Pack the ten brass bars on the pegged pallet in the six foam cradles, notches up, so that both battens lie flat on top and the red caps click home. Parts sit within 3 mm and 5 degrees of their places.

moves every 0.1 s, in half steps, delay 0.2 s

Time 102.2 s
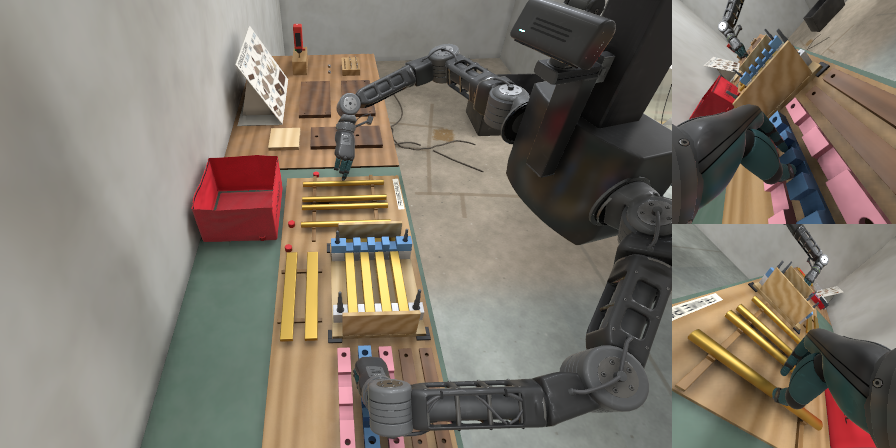C544 R510711526483598490500490401012t515528624i515566625m506544574r490541566e595643584 L518716342482598500501501400012t515472625i515434626m507457574r490460566e611664323

Le501492496
hold
hold
Lt500495500i501507500
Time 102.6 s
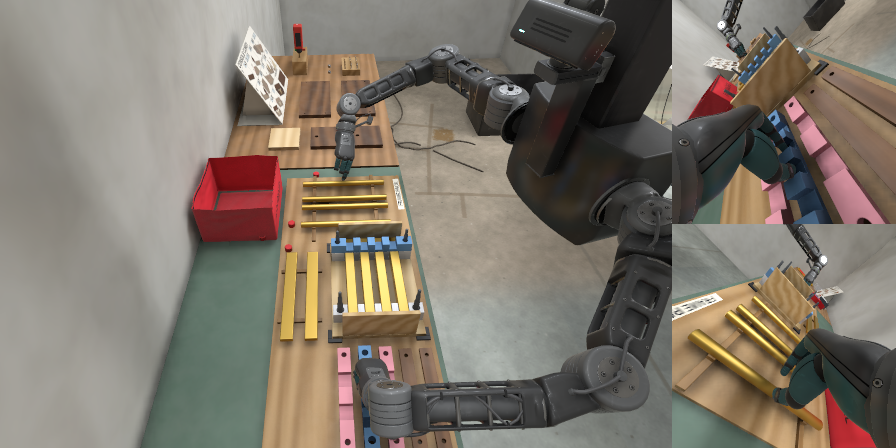C544 R510711526483598490500490401012t515528624i515566625m506544574r490541566e595643584 L518717342482598500501501400011t515472625i515435626m507457574r490460566e611664323

hold
Lt500495500i501507500
Lt500497499i500505498
Lt501493498i501509497m500500498r500500499
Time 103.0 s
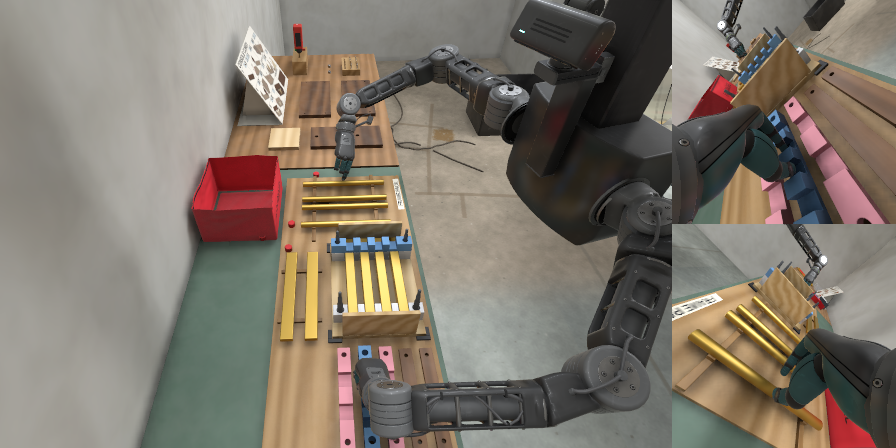C544 R510711526483598490500490401012t515528624i515566625m506544574r490541566e595643584 L518717342482598500501501400008t515470625i515438626m507457574r490460566e611664323

Lt501488496i502512495m500500497r500500497
Lt501487496i502512496
L500498500t501486496i502512496m500500497r500500497
L500486500t501487496m500500497r500500497
